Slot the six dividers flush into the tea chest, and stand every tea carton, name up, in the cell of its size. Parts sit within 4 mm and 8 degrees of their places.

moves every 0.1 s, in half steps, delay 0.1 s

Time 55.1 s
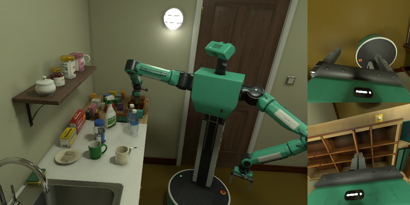C524 R473712714500600500497500400003e467603641 L662768525500600501411500545110e732657503

R500522502
hold
hold
R500502500
hold
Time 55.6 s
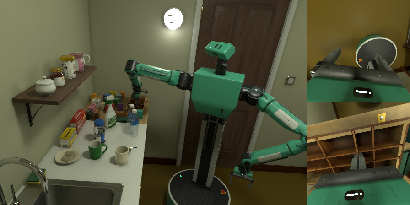C524 R473716714502600500498500400003e467604642 L662768525500600501411500545110e732657503

R500502500500500504511
hold
R502500502
hold
R504494502
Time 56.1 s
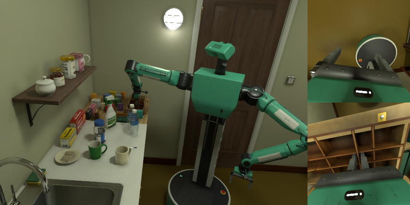C524 R473716714500600500498500400014e467604643 L662768525500600501411500545110e732657503

R502474500
R500450498
R495430486
R490424467
R477444441
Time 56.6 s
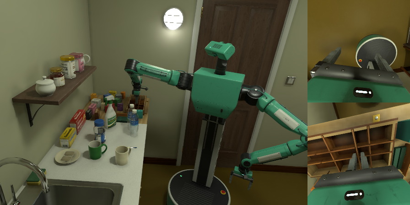C524 R471703711500600500497500400014e467598633 L662768525500600501411500545110e732657503

R466470418
R460488408
R460494406
R460498406
R460500406e523484427
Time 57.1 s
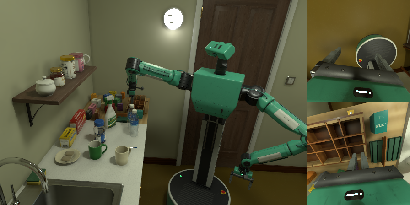C524 R461699687500600500497500400014e472592612 L662768525500600501411500546110e732657503

R460504408e525488431
R462510412e523496437
R469522426e516506451
R478532447
R489534473
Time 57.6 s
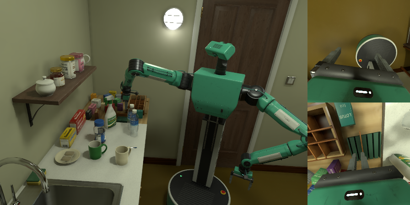C524 R452704667500600501497501400014e477592598 L662768525500600501411500546110e732657503

R496528494
R500516502
hold
hold
hold
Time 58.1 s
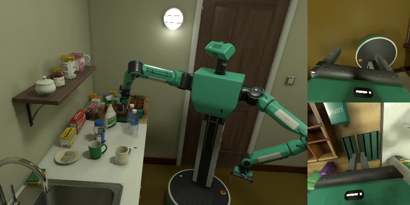C524 R451708666500600500497500400014e476594599 L662768525500600501411500545110e733657503

hold
R502510500
R502522500
R502532502
R502534502
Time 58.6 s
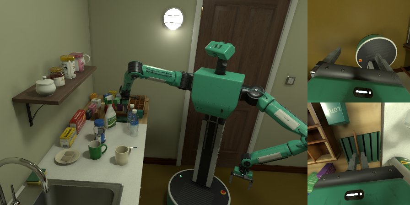C524 R451712665500600500497500400014e475597600 L662768525500600501411500545110e732657503

R502528502
R502516502500500500500
R504506500
hold
hold
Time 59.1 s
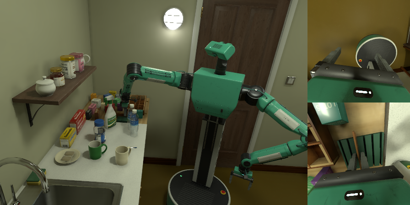C524 R451717665500600500497500400014e473599601 L662768525500600501411500545110e732657503

R502498502500500500486
hold
hold
hold
R502494502
R502470502
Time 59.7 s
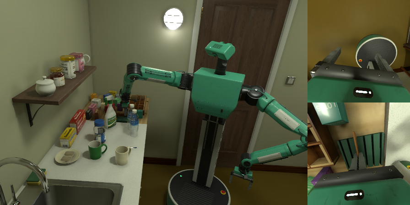C524 R451717665500600500497500400003e474599601 L662768525500600501411500545110e732657503

R502440500
R502412500
R504400508
R514418543e512458509
R522448581
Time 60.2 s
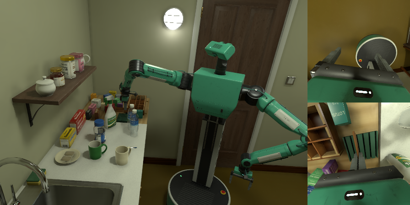C524 R451698667500600501497501400003e478589598 L662768525500600501411500545110e732657503

R529476607
R529490613
R529496611
R531496610
R533498610
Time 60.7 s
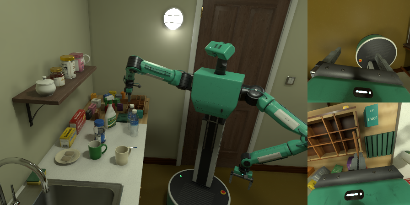C524 R459693694501600500497500400003e471591619 L662768525500600501411500545110e732657503

R533498610
R531498610
R531498612
R533500612
R533500610
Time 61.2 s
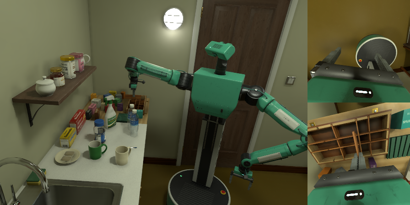C524 R467693723501600500497500400003e468599642 L662768525500600501411500545110e732657503

R531504610
R531508606
R528524587
R519536565
R510538535
